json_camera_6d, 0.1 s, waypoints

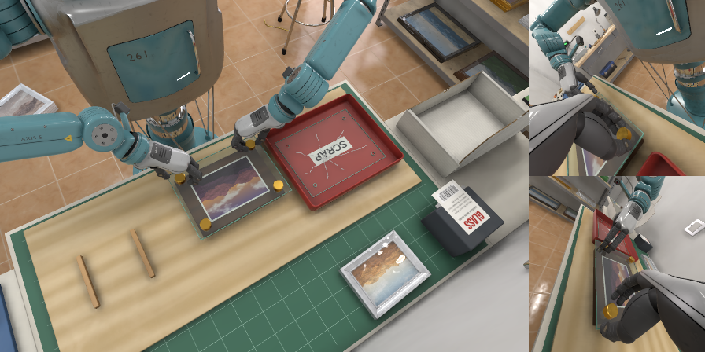R -199 2 772, -7 45 89, 99 11 2, 42, tips 15 19 124, 24 75 125, 7 75 125. L -33 -80 826, -7 45 89, 95 -25 19, 20, tips 18 -29 125, 24 -65 127, 7 -63 125. Base. Camera 768, 6 -45 -89
{"right": {"position": [-0.199, 0.002, 0.772], "rotation": [0.087, -0.888, 0.452, 0.994, 0.108, 0.021], "gripper": 0.042, "thumb": [0.015, 0.019, 0.124], "index": [0.024, 0.075, 0.125], "middle": [0.007, 0.075, 0.125]}, "left": {"position": [-0.033, -0.080, 0.826], "rotation": [-0.307, -0.861, 0.406, 0.949, -0.247, 0.194], "gripper": 0.020, "thumb": [0.018, -0.029, 0.125], "index": [0.024, -0.065, 0.127], "middle": [0.007, -0.063, 0.125]}, "base": [0.000, 0.000, 0.000]}

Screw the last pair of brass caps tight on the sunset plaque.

{"right": {"position": [-0.199, 0.002, 0.772], "rotation": [0.087, -0.888, 0.452, 0.994, 0.108, 0.022], "gripper": 0.042, "thumb": [0.015, 0.019, 0.124], "index": [0.024, 0.075, 0.125], "middle": [0.007, 0.075, 0.125]}, "left": {"position": [-0.033, -0.080, 0.826], "rotation": [-0.306, -0.861, 0.407, 0.950, -0.246, 0.193], "gripper": 0.039, "thumb": [0.016, -0.018, 0.124], "index": [0.023, -0.078, 0.125], "middle": [0.007, -0.075, 0.125]}, "base": [0.000, 0.000, 0.000]}
